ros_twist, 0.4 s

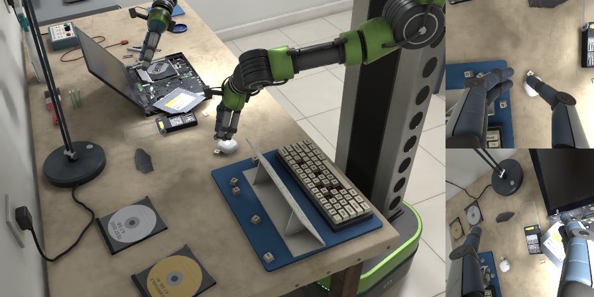R 509 -365 222, 56 7 -83, -39 -86 -33, 126, tips 0 -75 146, 12 74 147, -12 74 147. L 454 -91 103, 37 -13 -92, -39 -92 -2, 20, tips 0 19 145, 12 -18 147, -12 -18 146. Base. Camera 943 698 824, -41 -65 -64, -81 58 -7

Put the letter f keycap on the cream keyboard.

right_twist: {linear: {x: 0.000, y: 0.000, z: 0.000}, angular: {x: 0.00, y: 0.00, z: 0.00}}
right_gripper: {position: 0.126}
right_thumb: {thumb_x: 0.000, thumb_y: 0.000, thumb_z: 0.000}
right_index: {index_x: 0.000, index_y: 0.000, index_z: 0.000}
right_middle: {middle_x: 0.000, middle_y: 0.000, middle_z: 0.000}
left_twist: {linear: {x: 0.010, y: -0.035, z: -0.055}, angular: {x: 0.13, y: 0.26, z: 0.63}}
left_gripper: {position: 0.020}
left_thumb: {thumb_x: 0.000, thumb_y: 0.000, thumb_z: 0.000}
left_index: {index_x: 0.000, index_y: 0.000, index_z: 0.000}
left_middle: {middle_x: 0.000, middle_y: 0.000, middle_z: 0.000}
cmd_vel: {linear: {x: 0.000, y: 0.000}, angular: {z: 0.000}}
